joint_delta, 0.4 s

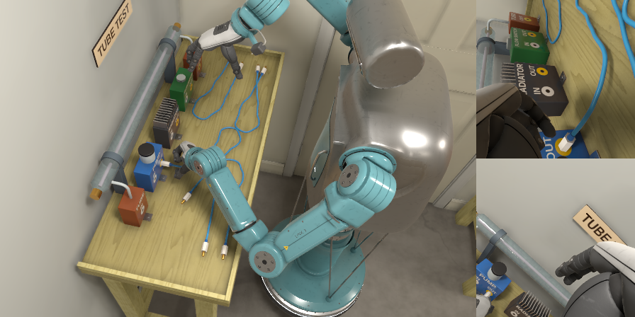R joints 132 8 -84 90 -91 96 -98, 443 33 417, 0 0 -100, 100 0 0, 96, tips 15 -12 123, 21 106 124, 4 106 125. L joints 36 22 -33 108 32 -69 -43, 547 106 72, 55 17 -82, -29 96 0, 15, tips 17 -25 106, 17 -68 108, 6 -43 74. Torso joints 328. Base. Camera 267 761 1108, 8 -57 -81, -98 -21 5

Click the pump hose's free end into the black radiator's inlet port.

R500499500499500500499500 L463406468556129313821499t500500500i500500500m500500500 B500500500
